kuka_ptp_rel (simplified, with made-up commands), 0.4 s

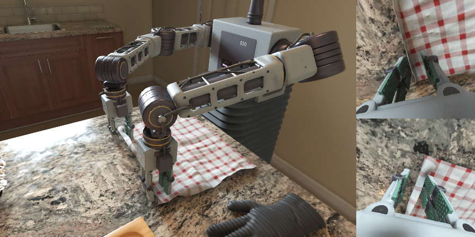R joints 94 -10 -94 34 97 -91 -45, 692 89 23, -4 1 -100, -100 2 4, 36. L joints -64 142 48 67 119 -75 105, 706 358 25, 2 -1 -100, -100 5 -2, 35. Torso joints 256. Camera 910 748 493, -48 -71 -51, -84 54 3

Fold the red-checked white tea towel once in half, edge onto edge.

R: PTP_REL {A1 -0.22, A2 -0.41, A3 0.42, A4 -2.64, A5 -2.04, A6 4.38, A7 -2.12}
R: GRIP(39.7)
L: PTP_REL {A1 -0.44, A2 -0.04, A3 0.57, A4 -0.74, A5 -1.40, A6 5.52, A7 -0.13}
L: GRIP(39.7)
